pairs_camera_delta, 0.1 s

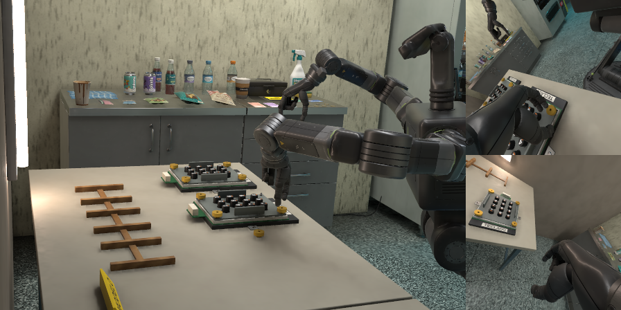R 204 -132 2088, -6 97 25, -99 -9 12, 35, tips 15 12 125, 15 81 125, 6 44 74, -10 40 66, -22 40 59. L 121 112 1572, -6 97 25, -23 23 -95, 35, tips 15 -22 124, 24 -71 125, 7 -72 126, -10 -41 64, -22 -39 58. Base. Camera 568, 6 -97 -25

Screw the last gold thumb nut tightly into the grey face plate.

R: position x=+0 y=+0 z=-1 rotation rx=+0.1 ry=+0.0 rz=+0.1 thumb thumb_x=+0 thumb_y=+0 thumb_z=+0 middle middle_x=+0 middle_y=+0 middle_z=+0 ring ring_x=+0 ring_y=+0 ring_z=-1 little little_x=+0 little_y=+0 little_z=+0 | L: position x=-23 y=+8 z=-40 rotation rx=+1.7 ry=-27.5 rz=-7.2 grip=+1 thumb thumb_x=+0 thumb_y=+0 thumb_z=+0 middle middle_x=+0 middle_y=+0 middle_z=+0 ring ring_x=+0 ring_y=+0 ring_z=+1 little little_x=+0 little_y=+0 little_z=+0 | base forward=+0 left=+0 turn_left=+0.0
